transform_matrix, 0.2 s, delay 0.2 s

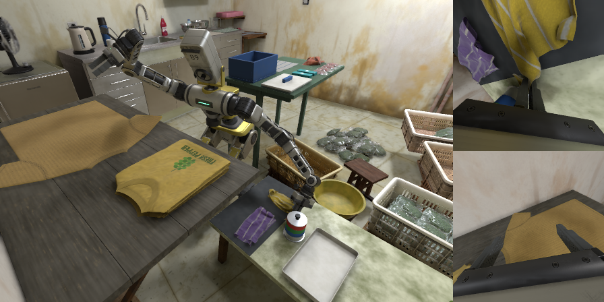R 515 -226 750, 81 -35 -46, -39 -92 1, 110. L 142 587 21, 54 -17 -83, -46 76 -46, 5. Base. Camera 1018 774 1003, -68 -47 -56, -56 83 -2
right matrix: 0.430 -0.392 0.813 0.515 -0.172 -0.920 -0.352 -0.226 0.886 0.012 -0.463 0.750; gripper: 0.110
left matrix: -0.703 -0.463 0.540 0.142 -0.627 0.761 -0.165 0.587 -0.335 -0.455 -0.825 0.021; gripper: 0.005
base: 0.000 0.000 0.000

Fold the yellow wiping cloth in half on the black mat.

right matrix: 0.429 -0.392 0.814 0.515 -0.172 -0.920 -0.352 -0.226 0.886 0.011 -0.463 0.750
left matrix: -0.690 -0.511 0.513 0.119 -0.636 0.766 -0.091 0.598 -0.347 -0.389 -0.854 0.025; gripper: 0.000
